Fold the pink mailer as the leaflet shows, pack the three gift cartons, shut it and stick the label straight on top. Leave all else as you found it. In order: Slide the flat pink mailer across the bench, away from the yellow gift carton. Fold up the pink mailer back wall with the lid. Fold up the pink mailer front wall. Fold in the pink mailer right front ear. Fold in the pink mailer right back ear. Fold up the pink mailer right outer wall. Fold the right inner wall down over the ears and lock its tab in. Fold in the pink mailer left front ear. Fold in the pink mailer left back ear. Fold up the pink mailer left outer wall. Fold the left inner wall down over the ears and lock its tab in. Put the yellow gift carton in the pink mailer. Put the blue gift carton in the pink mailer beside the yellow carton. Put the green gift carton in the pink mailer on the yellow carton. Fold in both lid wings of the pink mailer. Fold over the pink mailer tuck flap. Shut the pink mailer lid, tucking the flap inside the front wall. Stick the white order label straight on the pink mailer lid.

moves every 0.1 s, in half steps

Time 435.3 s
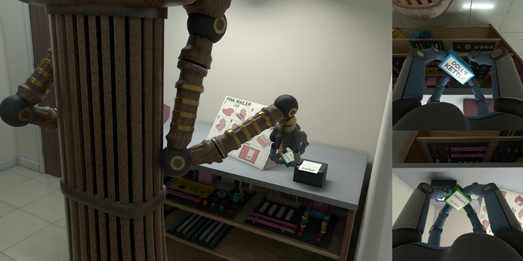C517 R598623570527584547469462587045t500469679i532500678m500533678r467501678e487607513 L419665640516595527405522477075t500547679i548500679m500453679r452500679e351576537

B498506500
B498505500
B499505500
B499504500
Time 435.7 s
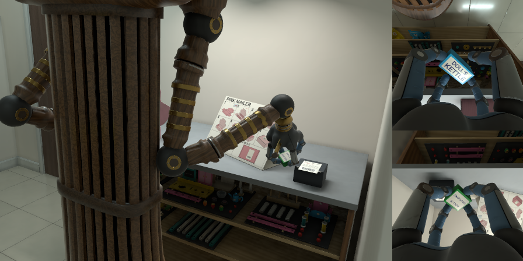C517 R595623570527584547469462587045t500469679i532500678m500533678r467500679e484607514 L417665640516595527405522477075t500547679i548500679m500453679r452499679e348576538

Lr539501482
B500501500
hold
B500502500
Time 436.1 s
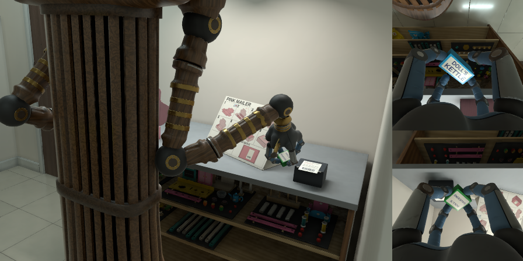C517 R594623570527584547469462587045t500469679i532500678m500533678r467500679e484607514 L416665641516595527405522477075t500547679i548500679m500453679r452500679e347576538

B499503500
B499504500
Li461500483 B498505500
B498507500
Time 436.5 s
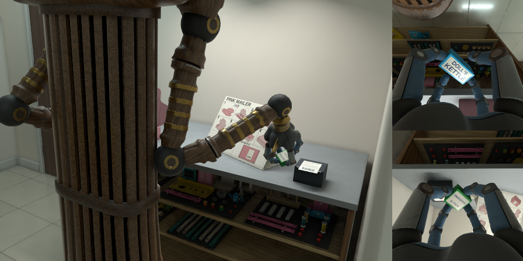C517 R593623571527584547469462587045t500469679i532500678m500533678r467500679e482607515 L414665641516595527405522477075t500547679i548500679m500453679r452500679e346576539

B498508500
B497508500
B497509500
B497510500
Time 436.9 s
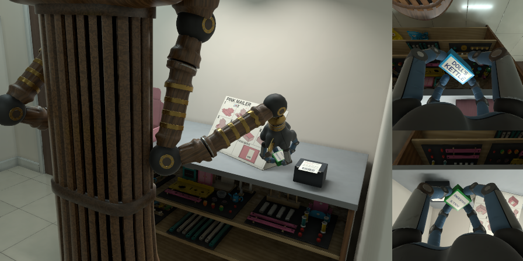C517 R589623572527584547469462587045t500469679i532500678m500533678r467500679e478607515 L410665642516595527405522477075t500547679i548500679m500453679r452500679e342576539

B497510501
Li461500482r540500482 B497509501
B498509500
B498509500
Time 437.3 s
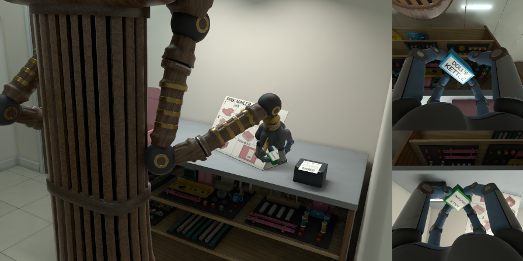C517 R585623573527584547469462587045t500469679i532500678m500533678r467500679e474607517 L406665643516595527405522477075t500547679i548500679m500453679r452500679e338576540

B498508500
B498507500
B498506500
B498505500
